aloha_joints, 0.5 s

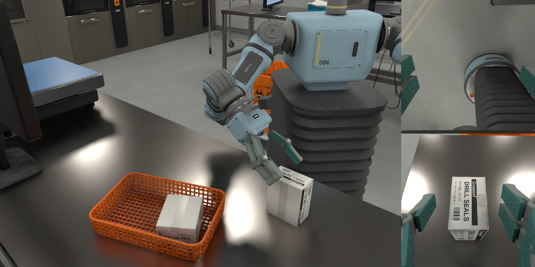R joints 43 35 88 -110 90 -33, 546 -273 120, 56 56 -61, 71 -70 0, 80. L joints 65 0 45 0 -110 0, 552 212 0, 0 0 -100, 0 -100 0, 120. Torso joints 306. Camera 1148 -455 529, -88 1 -47, 3 100 -3
[1.137, 0.000, 0.780, -0.001, -1.917, -0.001, 1.00, 0.753, 0.619, 1.539, -1.928, 1.568, -0.578, 0.67, 0.306]

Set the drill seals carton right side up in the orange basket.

[1.137, 0.000, 0.779, -0.001, -1.916, -0.001, 1.00, 0.654, 0.613, 1.529, -1.930, 1.482, -0.642, 0.67, 0.306]
